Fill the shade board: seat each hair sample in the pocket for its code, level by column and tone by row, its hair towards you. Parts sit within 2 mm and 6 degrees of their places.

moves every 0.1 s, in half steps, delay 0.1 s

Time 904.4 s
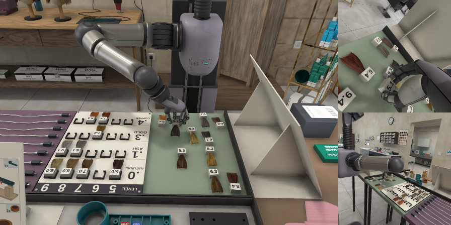C535 R510629419500600500600500491023t513522604i519557605m505557605r492535550e432569466

R473488435500588500500
R466494430500598500500
R460496429500604500500
R454496430498606500500e501494504
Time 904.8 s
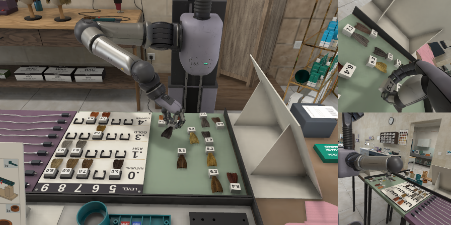C535 R506627410500600501586501449023t513522604i519557605m505557605r492535550e432567468

R450498432498608500500e503498495
R445498437498608500500
R441498442498608498500
R438496446498610498500t499505499
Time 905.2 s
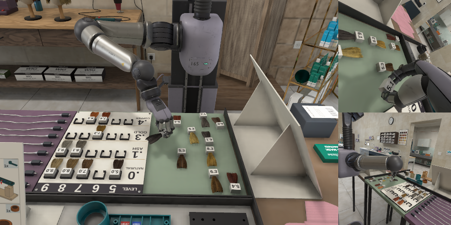C535 R498627400499600501546501411022t513522604i519557605m505557605r492535550e432566467

R435496453498610500500
R433496457498610500500
R433498465498608500500
R433498471498608500500e524488458
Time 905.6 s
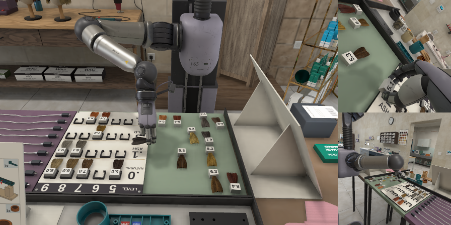C535 R488627392500600501491501400023t512521604i519557605m505557605r492535550e435564463

R434498477498608500500
R437498483498608502500
R440498490500608502500
R443498496500608502500
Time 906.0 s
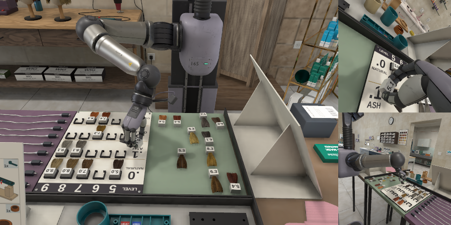C535 R478627389500600501439501421023t512521604i519557605m505557605r492535550e439562456

R447502499500606502500
R452506503500604502500e530504457
R460516506500594502500
R469526508500582500500
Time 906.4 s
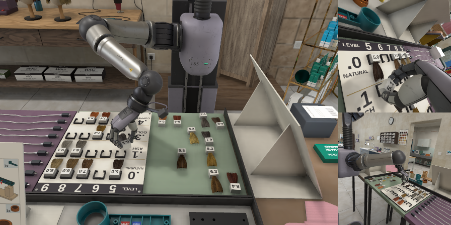C535 R469627388500600501406500465023t512521604i519557605m505557605r492535550e444561450

R481528507500562500500
R489526506500544502500
hold
R498508502500512502500
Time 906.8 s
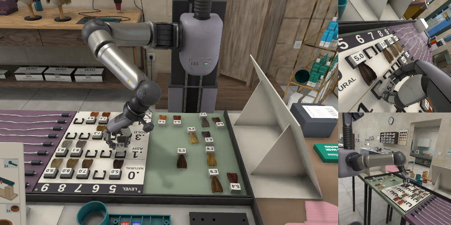C535 R466631389500600501400500498023t512521604i519557605m505557605r492535550e446563446

R500502502
Rt501505500m500497499
hold
hold
